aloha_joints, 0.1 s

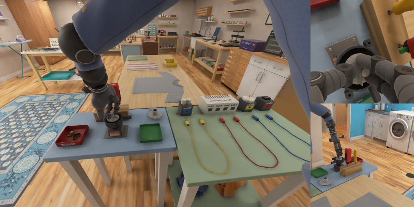R joints 137 1 -113 117 -55 12 -133, 623 188 130, 36 7 -93, 87 -38 31, 0, tips 0 -11 175, 15 -2 173, -15 14 178. Torso joints 526. Base. Camera 144 -5 501, 83 -4 -56, -5 -100 0
[2.396, 0.018, -1.976, 2.040, -0.962, 0.206, -2.313, 0.00, 0.000, -0.011, 0.175, 0.015, -0.002, 0.173, -0.015, 0.014, 0.178, 0.526, 0.000, 0.000, 0.000]

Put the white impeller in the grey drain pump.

[2.391, 0.003, -1.982, 2.032, -0.970, 0.211, -2.319, 0.00, 0.000, 0.014, 0.162, 0.015, -0.013, 0.166, -0.015, -0.017, 0.162, 0.526, 0.000, 0.000, 0.000]
